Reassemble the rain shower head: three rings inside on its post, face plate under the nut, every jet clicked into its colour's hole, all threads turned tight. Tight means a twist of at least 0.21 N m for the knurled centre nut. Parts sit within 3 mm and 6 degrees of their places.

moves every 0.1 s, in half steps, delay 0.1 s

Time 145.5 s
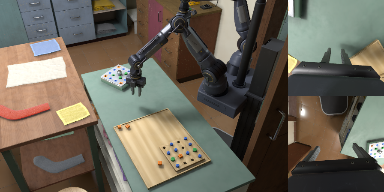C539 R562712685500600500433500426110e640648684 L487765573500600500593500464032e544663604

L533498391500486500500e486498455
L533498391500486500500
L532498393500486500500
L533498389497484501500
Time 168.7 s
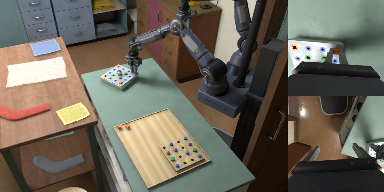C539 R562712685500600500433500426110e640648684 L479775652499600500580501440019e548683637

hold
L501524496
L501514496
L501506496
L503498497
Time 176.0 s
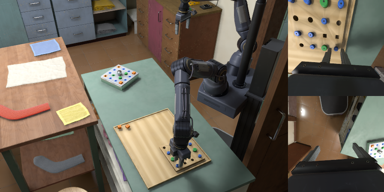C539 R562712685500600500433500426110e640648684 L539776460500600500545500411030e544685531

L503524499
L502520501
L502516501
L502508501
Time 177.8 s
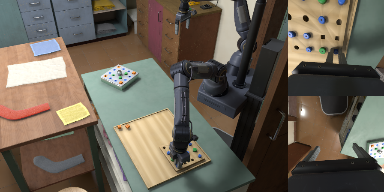C539 R562712685500600500433500426110e640648684 L539781460500600500545500411015e544688530

L502482501
L504482501
L504486501
hold
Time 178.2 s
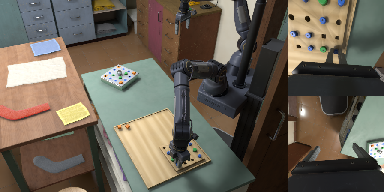C539 R562712685500600500433500426110e640648684 L539778460500600500545500411015e544686531

hold
hold
L501486503
L500472506
L491454527
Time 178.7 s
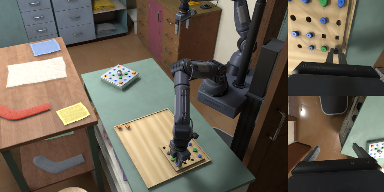C539 R562712685500600500433500426110e640648684 L539776460500600500545500411015e545684532

L481448551500498500500
L467458578500496500500
L462474595500494500500e490446573
L458488606502492501500
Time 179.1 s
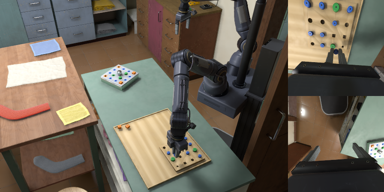C539 R562712685500600500433500426110e640648684 L535768469500600500546500411015e544676540

L458496606502492501500
L458498606500492500500
L458498606500490500500
L457498608500490500500
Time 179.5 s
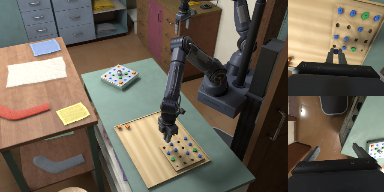C539 R562712685500600500433500426110e640648684 L524767495500600500552500415015e545663558

L458498606500490500500
L457498604502490501500
L455498607502490501500e504484556
L458498606503490499500
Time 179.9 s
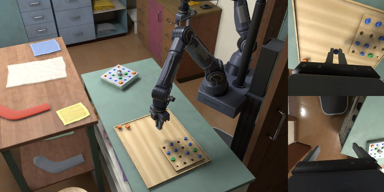C539 R562712685500600500433500426110e640648684 L514767517499600500558500419015e547658569

L457498610501488498500
L458498606500488500500
L458498606500488500500
L458498606502488501500
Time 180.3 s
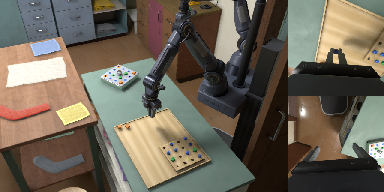C539 R562712685500600500433500426110e640648684 L505767539500600500565500424015e548656581

L455498607502490501500
L456498605500490500500
L455498609500490500500e492514569
L458498606499490502500
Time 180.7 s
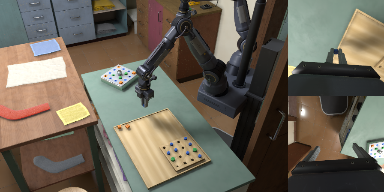C539 R562712685500600500433500426110e640648684 L496767559500600500570500429015e547657590

L457498608501490503500
L458498606502490501500
L456498605502490501500
L456498605500492500500
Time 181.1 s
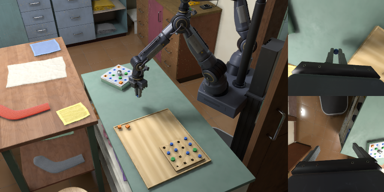C539 R562712685500600500433500426110e640648684 L486767584500600500576500435015e545662606

L457498608500492500500
L457498608500492500500
L458498606502494501500e490544556
L458498606501496503500e487548552
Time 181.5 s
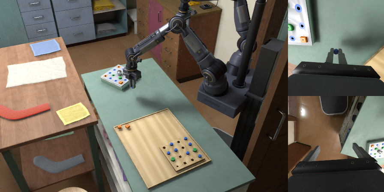C539 R562712685500600500433500426110e640648684 L476767606501600500579499439015e543670617

L458502606
L461508597
L466516581
L478522554
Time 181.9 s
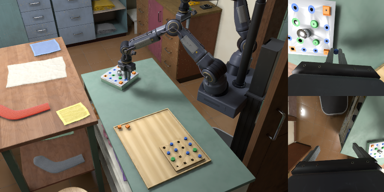C539 R562712685500600500433500426110e640648684 L467768627500600500580500440015e540681625

L491522527
L499512508
hold
L503498499
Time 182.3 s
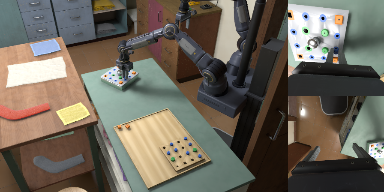C539 R562712685500600500433500426110e640648684 L465772633499600500580501440015e538684626

hold
hold
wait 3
L503504499
L503512499
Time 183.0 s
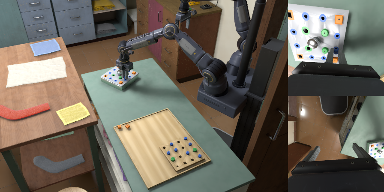C539 R562712685500600500433500426110e640648684 L465772633499600500580501440015e538684626

L502516501
L502518501
L503522499
L503526499
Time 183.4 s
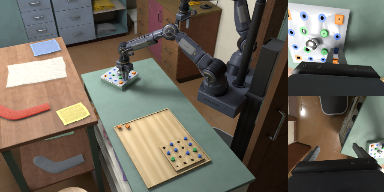C539 R562712685500600500433500426110e640648684 L465774633499600500580501440015e538685627

L503530499
L503532499
L503528499
hold
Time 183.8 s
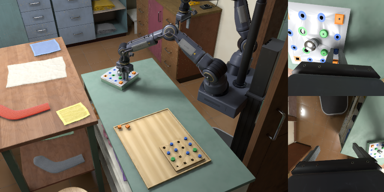C539 R562712685500600500433500426110e640648684 L465776633499600500580501440015e537686627

hold
L503520499
L503512499
L503504499
L503498499
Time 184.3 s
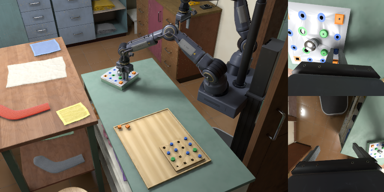C539 R562713685500600500433500426110e640648684 L465776633499600500580501440015e537686627

L503496499
hold
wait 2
L503496499500500500512
hold
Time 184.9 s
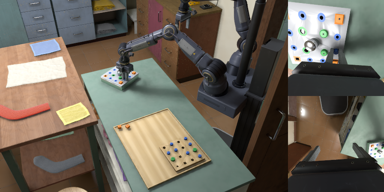C539 R562712685500600500433500426110e640648684 L465776633499600500580501440015e537686627

hold
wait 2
L502498501
hold
hold
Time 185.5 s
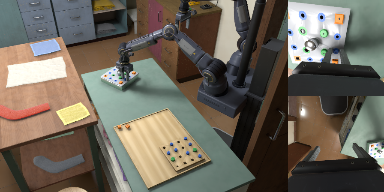C539 R562712685500600500433500426110e640648684 L465775633500600500580501440027e537686627

hold
L503486499
L503472497
L510468484500500500500
L518476466
L527482437500502500500e513464485
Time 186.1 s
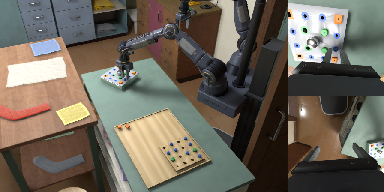C539 R562712685500600500433500426110e640648684 L466771630500600500580500440027e539681625

L536488417500504500500
L543494403500506500500
L545498397500508500500
L546498395500510500500
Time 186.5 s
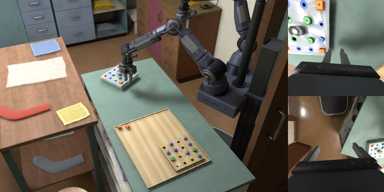C539 R562712685500600500433500426110e640647684 L473769613500600501578501438027e542671618

L545498397498510499500
L545498397498510499500
L545498397500512500500
L545498397500512500500e506476449
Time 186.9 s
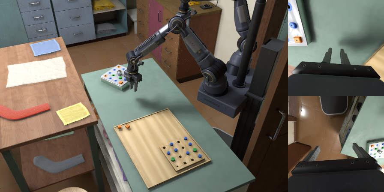C539 R562712685500600500433500426110e640648684 L482769591500600500573500432027e544663606

L545498399500512500500
L545498399498512499500
L545496397498512499500
L547498398500512500500
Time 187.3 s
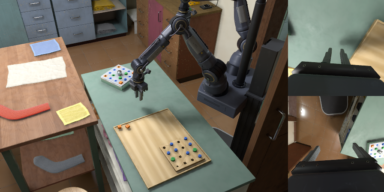C539 R562712685500600500433500426110e640648684 L491769570500600500567500425027e545659594

L546498395500512500500
L546498395500512500500
L545498399500512500500
L547498398498512499500
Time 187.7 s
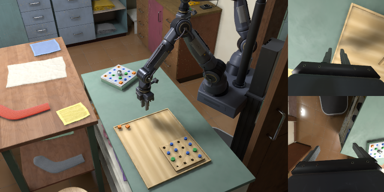C539 R562712685500600500433500426110e640648684 L500769548500600501560501420027e546657581

L545498399498512499500
L545498397499512502500e495508452
L546498395500512500500e493514453
L545498397500510500500e493516453
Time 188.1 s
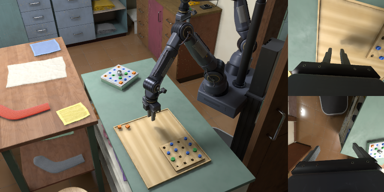C539 R562712685500600500433500426110e640648684 L508769529500600500553500415027e546658573

L545498399500510500500
L545498399499508502500
L545500397500508500500
L548500396
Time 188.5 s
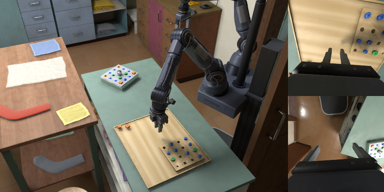C539 R562712685500600500433500426110e640648684 L518769505500600501547501412027e544663559

L545502397498504499500
L541510408497502501500
L534518423
L523522451
